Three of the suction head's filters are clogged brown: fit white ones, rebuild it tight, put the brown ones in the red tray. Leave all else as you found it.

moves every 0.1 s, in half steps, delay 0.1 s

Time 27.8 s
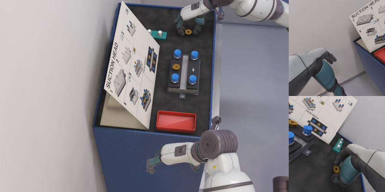C557 R542880577497600500401497512032t521532653i534585655m509584654e669880587 L518841396500600500600500492119t522514652i530370654m506370654e573827290

R501446475t501496501i500502500m500504501
R501438441t501493501i500506500m500507501
R503438413m501507500
R503444399
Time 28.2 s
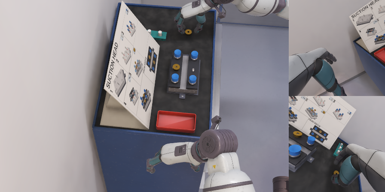C557 R542868567498600501401498512043t522526654i534590655m509590655e670863589 L518841396500600500600500492119t522514652i530370654m506370654e573826290

R503450393t500498500
R502454391m500501500
R502462389
R501474385e489396478
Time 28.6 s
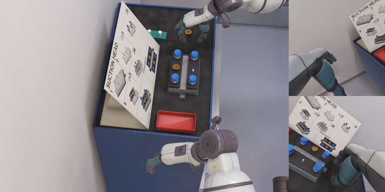C557 R543859545498600502401498512046t522525653i534591655m509592654e672832586 L518841396500600500600500492119t522514652i530370654m506370654e573826290

R501494387e483416478
R501514393
R502528416
R502542451
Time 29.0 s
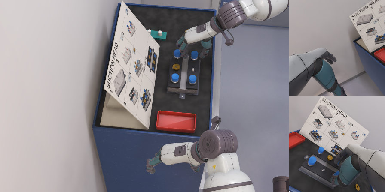C557 R544860523498600502401498512046t522525653i534591655m509592654e668815581 L518841396500600500600500492119t522514652i530370654m506370654e573826290

R501540481
R499524498
hold
hold
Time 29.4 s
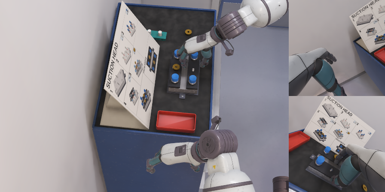C557 R544866521498600501401498512046t522525653i534591655m509592654e667816582 L518841396500600500600500492119t522514652i530370654m506370654e573827290

hold
hold
R500516500499498502500
R500530500
